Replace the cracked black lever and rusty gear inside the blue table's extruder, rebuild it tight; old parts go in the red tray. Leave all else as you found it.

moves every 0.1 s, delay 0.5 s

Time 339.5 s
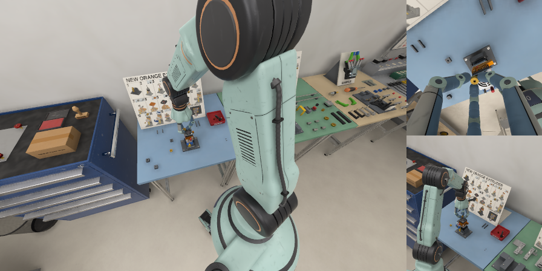C554 R474635352500600500575500434019t500483646i516509646m486508646e512514298

R500499500500446500500
R500499500500446499500
R500500500501445499500
R500500500500446500500
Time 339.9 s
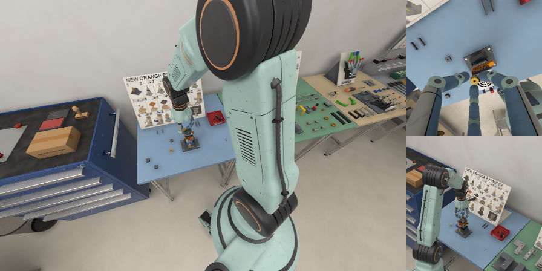C554 R474635352500600500586500448022t500482646i516509646m484509646e512514298

R500499500500445500500
R500499500500445500500
R500500500500446500500
R500500500500445499500
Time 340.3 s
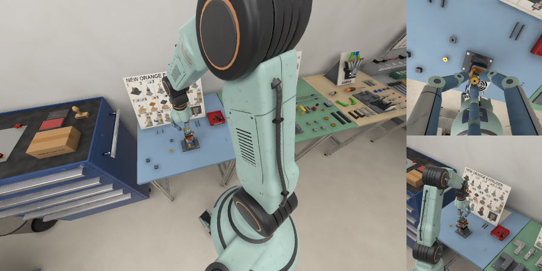C554 R474634352500600500596500528023t500481647i517510646m484509646e512514298

R500500500500445499500
R500500500500445500500
R500500500500445500500
R500500500500446499500
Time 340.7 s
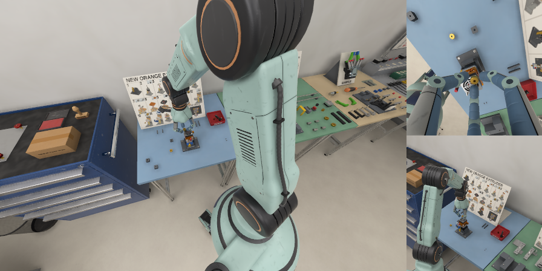C554 R474634352500600500535500594023t500481647i517510646m484509646e513514298

R500500500500446499500
R500500500500445500500
R500500500500446500500
R500500500500445499500
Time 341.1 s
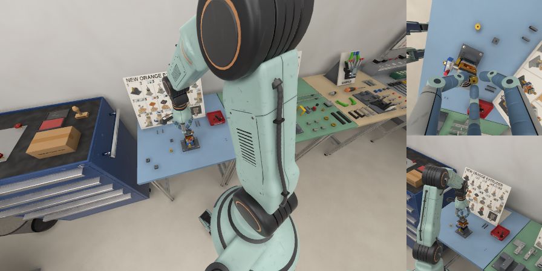C554 R474634352500600500454500589023t500481647i517510646m484509646e513514298

R500500500500446499500
R500500500500445499500
R500500500500445500500
R500500500500445500500
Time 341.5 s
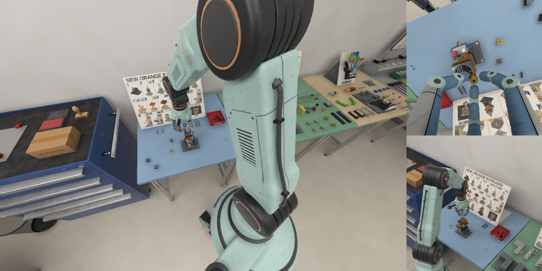C554 R474634352500600500403500526023t500481647i517510646m484509646e513514298

R500500500500445500500
R500500500500445499500
R500500500501446499500
R500500500500445500500
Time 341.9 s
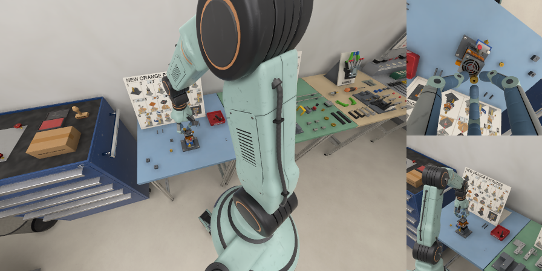C554 R474634352500600500416500446023t500481647i517510646m484509646e513514298

R500500500500446500500
R500500500500453500500
R500501500500473500500
R500502500500492500500
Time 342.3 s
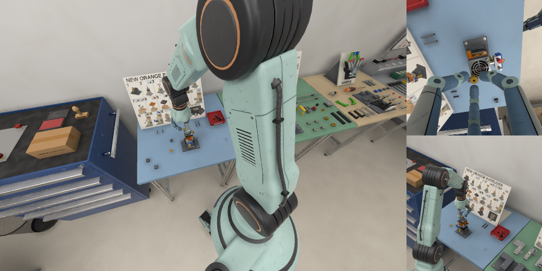C554 R474634352500600500484500401023t500481647i517510646m484509646e513514298

hold
hold
Rt500502500i498499500m502499500
Rt500505500i496498500m504498500
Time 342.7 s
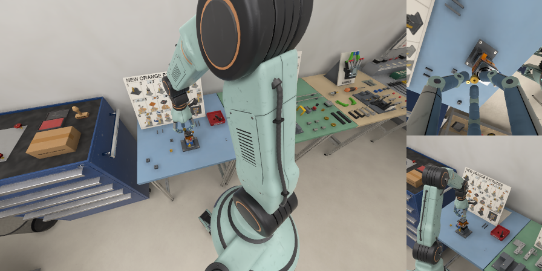C554 R474634352500600500538500407023t500481647i517510646m484509646e512514298

Rt500505500
Rt500505500i496498500m504498500
Rt500502499i498499499m502498499
Rt500505498i494496497m506496497
Rt500503498i496497498m504498498
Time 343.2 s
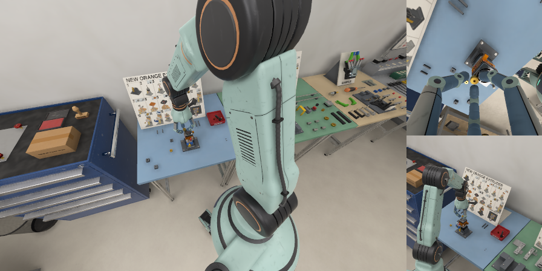C554 R474635352500600500538500407020t500482647i515509646m485509646e512514298

R500500500500516500500i495497498m504498498
R500500500500539500500t500504498i495497497m504498498
R500500500500552500500i494497497m505496497
R500500500500554500500t500505498i493497497m506495497
R500500500500554500500t500506497i492497496m506495496
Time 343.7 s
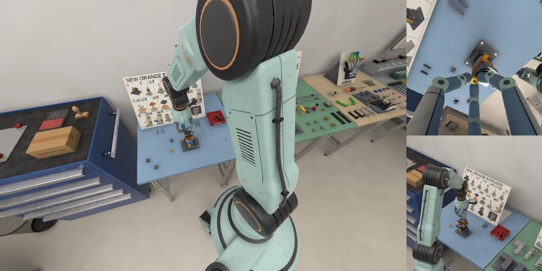C554 R474635352500600500535500406012t500486646i513507646m489507646e512514298

R500500500500555501500i492496496m507495496
R500500500500555501500
R500500500500555500500m506495496
R500500500500555500500t500506497
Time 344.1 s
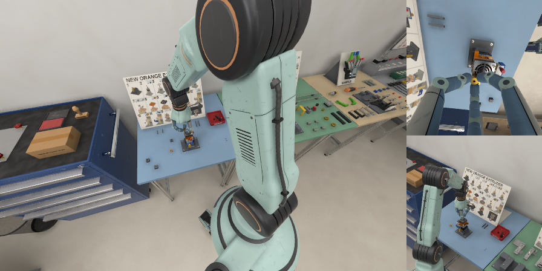C554 R474635352500600500471500404011t500486646i512506646m489507646e512514298

R500499500500555500500
R500499500500555501500
R500500500500555501500
R500500500500555501500
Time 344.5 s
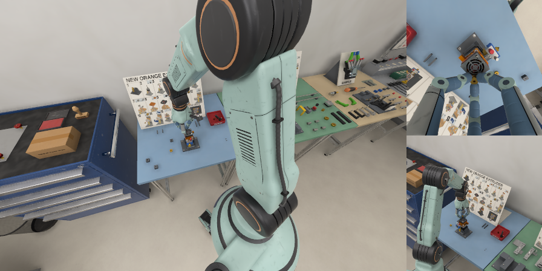C554 R474635352500600500405500467011t500487646i512506646m489507645e512514298

R500500500500555500500
R500499499500555500500
R499499499500555501500
R500500500500555501500i492497496m506494496
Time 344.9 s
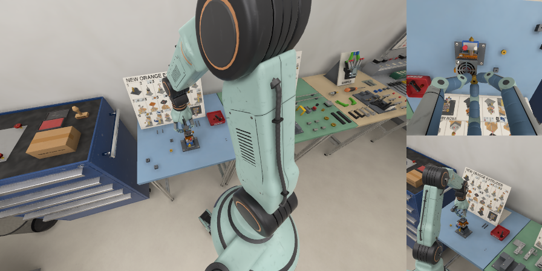C554 R474635352500600500408500538011t500487646i512506646m489507645e512514298

R500500500500555501500
R500499500500555501500
R500499500500556501500
R500500500500555500500
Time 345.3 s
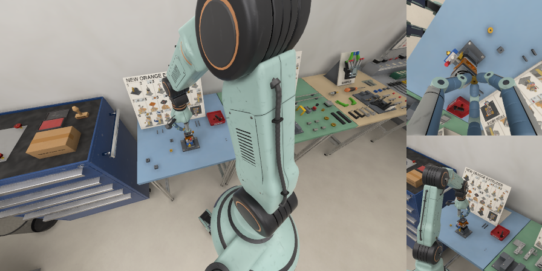C554 R474635352500600500476500597011t500487646i512506646m489507645e512514298

R500499500500554500500
R499499500500555501500
R499500500500555501500
R500499500500555500500
